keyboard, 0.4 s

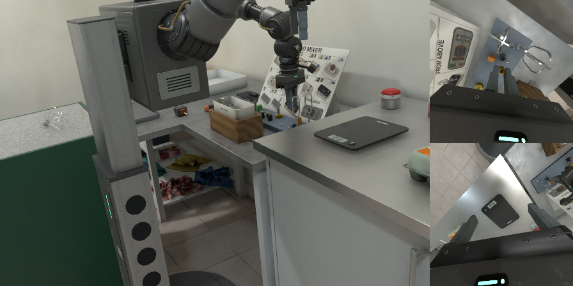R 210 169 1192, 0 100 0, -2 0 100, 110. L 227 463 1484, 2 100 -2, -73 0 -68, 13. Base. Camera 568, -4 36 93, 99 12 0

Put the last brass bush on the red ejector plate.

L> a66 r35 w7 q36 x13
